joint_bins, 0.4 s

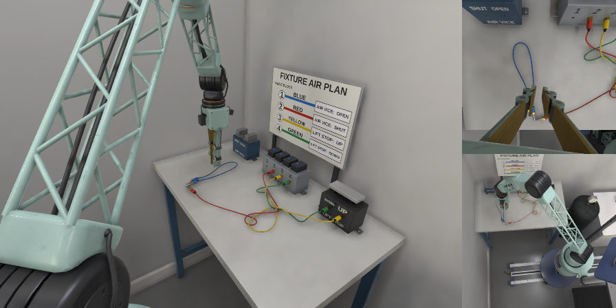R joints 43 43 99 0 38 -126, 607 -543 938, -1 2 -100, -99 13 2, 19. Torso joints 155. Camera -235 -86 1485, 74 -47 -48, -54 -84 0

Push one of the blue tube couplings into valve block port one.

119 137 117 128 131 94 27 128
